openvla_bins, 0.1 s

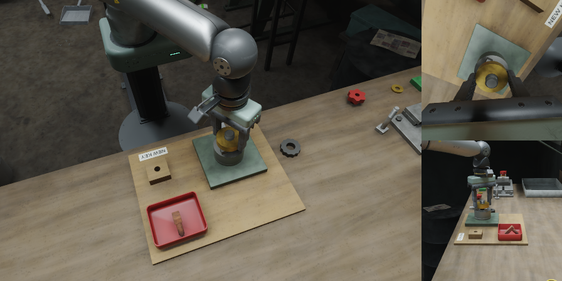R 41 -8 657, 2 58 81, -78 -50 38, 57. Camera 622, -2 -58 -81

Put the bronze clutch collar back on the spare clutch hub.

128 128 128 128 128 128 163
